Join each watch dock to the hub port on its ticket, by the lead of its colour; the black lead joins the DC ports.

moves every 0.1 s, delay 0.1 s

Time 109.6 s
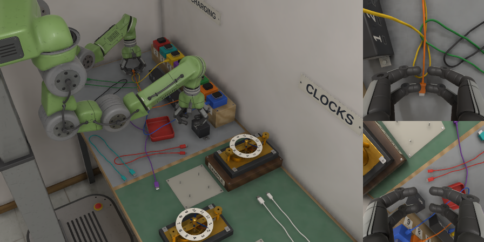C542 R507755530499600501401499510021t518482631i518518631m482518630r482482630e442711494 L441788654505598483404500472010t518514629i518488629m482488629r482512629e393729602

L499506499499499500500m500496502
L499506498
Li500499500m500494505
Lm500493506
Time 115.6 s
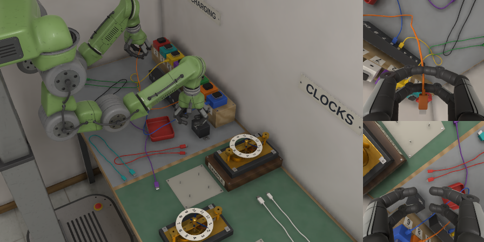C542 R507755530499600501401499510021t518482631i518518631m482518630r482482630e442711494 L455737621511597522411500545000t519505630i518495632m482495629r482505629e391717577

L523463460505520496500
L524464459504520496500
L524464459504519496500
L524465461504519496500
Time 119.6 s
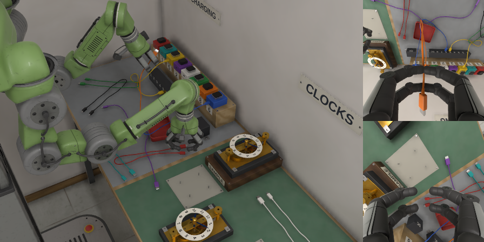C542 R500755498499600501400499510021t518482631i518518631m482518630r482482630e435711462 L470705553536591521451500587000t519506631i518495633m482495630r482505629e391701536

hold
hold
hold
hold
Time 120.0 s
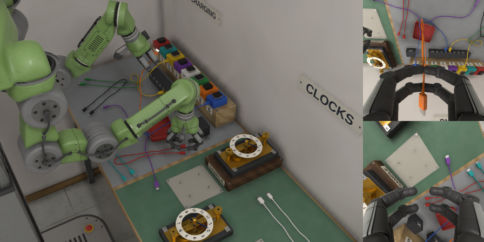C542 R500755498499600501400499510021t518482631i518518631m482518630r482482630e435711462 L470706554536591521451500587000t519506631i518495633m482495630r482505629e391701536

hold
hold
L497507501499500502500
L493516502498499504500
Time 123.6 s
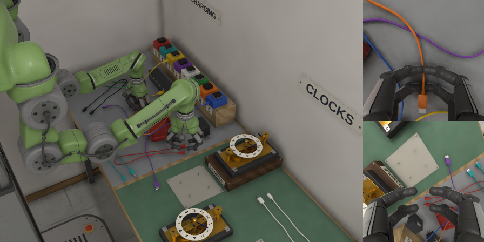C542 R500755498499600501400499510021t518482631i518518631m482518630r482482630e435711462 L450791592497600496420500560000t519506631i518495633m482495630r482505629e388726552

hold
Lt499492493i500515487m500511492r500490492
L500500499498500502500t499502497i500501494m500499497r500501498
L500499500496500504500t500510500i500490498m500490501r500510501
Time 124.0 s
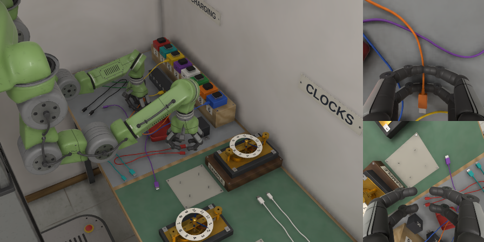C542 R500755498499600501400499510021t518482631i518518631m482518630r482482630e435711462 L450791592497600495420500560000t519506631i518495632m482495630r482505629e388725552

L500498500495500504500t500511500i500488499m500488501r500512502
L500498500495500504500t500510501i500487500
Lt500504500i500494500
hold
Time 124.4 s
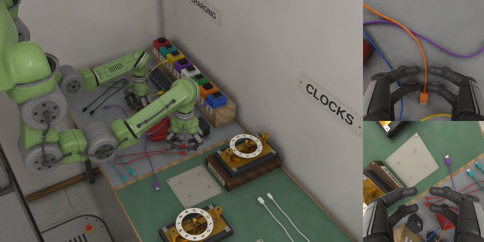C542 R500755498499600501400499510021t518482631i518518631m482518630r482482630e435711462 L450791592490599489420499560019t518518631i518483630m482485630r482516630e393723556

L498500499499500500500t500499500i500501500r500501500
hold
L499499499
hold
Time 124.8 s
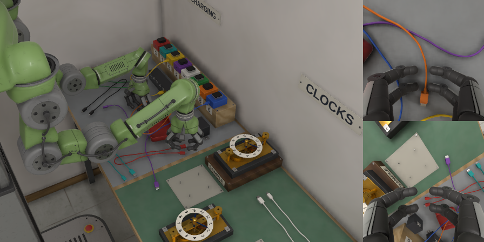C542 R500755498499600501400499510021t518482631i518518631m482518630r482482630e435711462 L450791592490599487420500560018t518517630i518483630m482483630r482517630e393722556

L500499500
L500499502501502500500
L499499504501504500500
L499499505500505500500
L499500506500505500500
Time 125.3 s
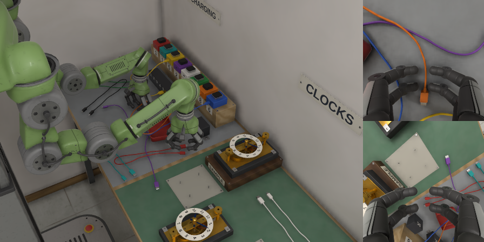C542 R500755498499600501400499510021t518482631i518518631m482518630r482482630e435711462 L450791593490599488422499563018t518517630i518483630m482483630r482517630e393722557

hold
hold
hold
hold
Li500500501m500499501
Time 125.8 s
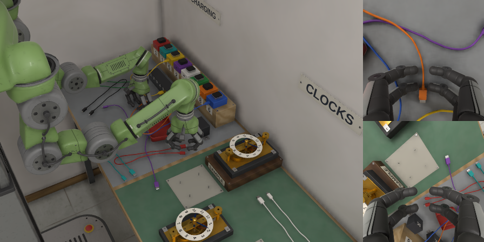C542 R500755498499600501400499510021t518482631i518518631m482518630r482482630e435711462 L450791595489599489425499566018t518517630i518483631m482483630r482517630e394722557

L499500499
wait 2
Lt500495500i500505499m500504500r500495500
hold
Li500505500m500505500
Lt500497500i500505500m500504500r500495500
Lt500497500i500504500m500504500r500496500
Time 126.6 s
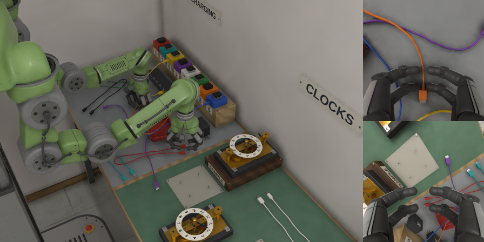C542 R500755498499600501400499510021t518482631i518518631m482518630r482482630e435711462 L450791595489599489425499566009t518512630i518488630m482487630r482512630e394722557

Lt500497500i500505500m500504500r500496500
Lt500496500i500505500m500504500r500496500
Lt500496500i500505500m500504500r500496500
Lt500496500i500505500m500499500r500501500
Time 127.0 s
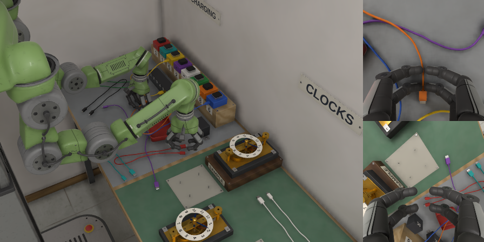C542 R500755498499600501400499510021t518482631i518518631m482518630r482482630e435711462 L450791595489599489425499566000t518508631i518493631m482491630r482508630e394722557

Lt500496500i500505500m500499500r500501500
Lt500495500i500506500
Lt500495499i500506499
Lt500494498
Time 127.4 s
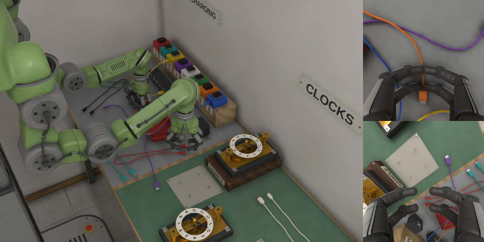C542 R500755498499600501400499510021t518482631i518518631m482518630r482482630e435711462 L450791595489599489425499566000t518506633i518494633m482490630r482509630e394722557

Lt500495496i500508495m500505498r500495498
Lt500487490i500520485m500516490r500484490
Lt500480482i500530472m500527479r500473479
L500500500i500529473m500525480r500475480
Lt500483485i500527477m500522483r500478483
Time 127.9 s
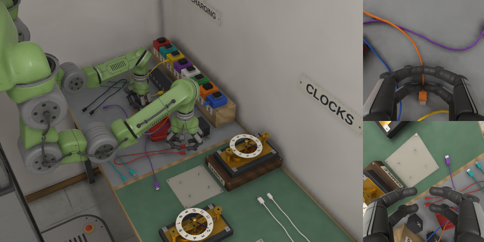C542 R500755498499600501400499510021t518482631i518518631m482518630r482482630e435711462 L450791595489599489425499566000t518504631i518495632m482493629r482507629e394722557

Lt500483486m500523483r500477483
Lt500482486i500528477r500476482
Lt500482485i500528476m500524482r500476481
Li500529475m500524481r500475481
Lt500481484i500529474m500525480r500475480
Li500530473r500474479
L500495499t500480483m500526479
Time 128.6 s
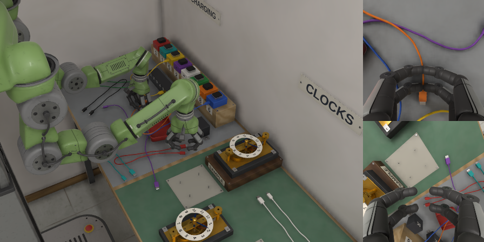C542 R500755498499600501400499510021t518482631i518518631m482518630r482482630e435711462 L450791595489599489425499566000t518504631i518495631m482493629r482507629e394722557

L502486497500501499500i500531472m500527478r500473478
L508475494500503499500t501480482i500531471r500473477
L516466489500507500500t501479482i500532470m500528477r500472476
L527464483501513499500m500528476
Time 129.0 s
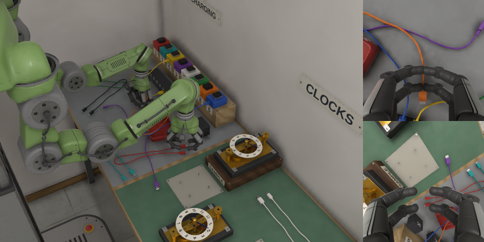C542 R500755498499600501400499510021t518482631i518518631m482518630r482482630e435711462 L454782592490599490428500570000t519504631i518495631m482493629r482507629e395719556

L538470477501520499500t500478481i500532469m500529475r500471475
L540488479501521499500i500533468r500471474
L534512486500516499500t500478480i500533467m500529474
L522525494500509499500i500534466m500530473r500470472
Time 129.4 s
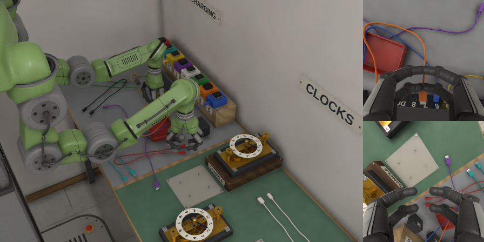C542 R501755498499600501400499510021t518482631i518518631m482518630r482482630e435711462 L469777584488599494450499586000t519504631i518495631m482493629r482507629e407713555

L511523499t499477479
L503516501i500534465m500531472r500469472
L499507501t499476478i500535464m500531471r500469471
L498501501500500499500
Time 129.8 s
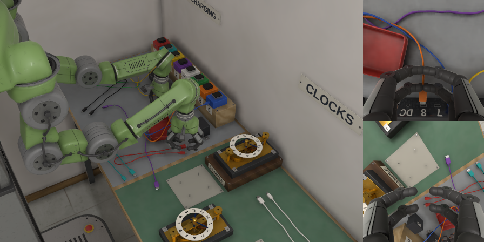C542 R500755498499600501400499510021t518482631i518518631m482518630r482482630e435711462 L473784584489599494452500588000t518504631i518496631m482493629r482507629e410714556

L499500500
hold
Lt501477478
hold
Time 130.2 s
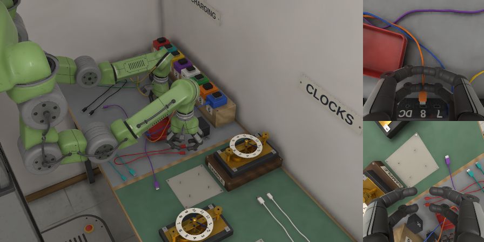C542 R500755498499600501400499510021t518482631i518518631m482518630r482482630e435711462 L473785584489599494452500588000t518504631i518496631m482493629r482507629e409714556

hold
L498498500499500501500
L499498500498499503500
L500498500497499504500
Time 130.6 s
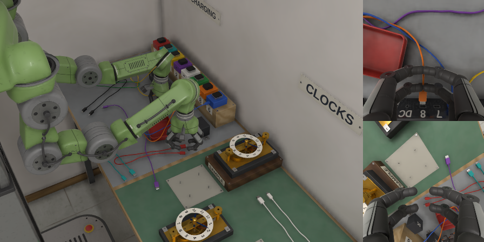C542 R500755498499600501400499510021t518482631i518518631m482518630r482482630e435711462 L473784585487599493452500588000t518504631i518496631m482493629r482507629e411713557

L499498500497500505500
L499498500498500505500
L499498500499499503500
L498499499499500501500
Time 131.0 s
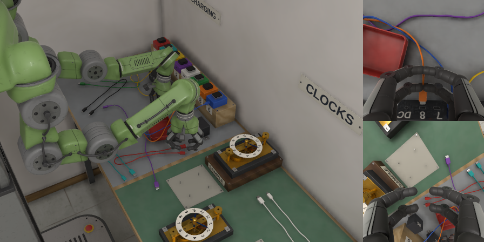C542 R501755498499600501400499510021t518482631i518518631m482518630r482482630e435711462 L473784585481598489451500587000t518504631i518496631m482493629r482507629e415709559

hold
L499499500500500500500
L499499500
hold
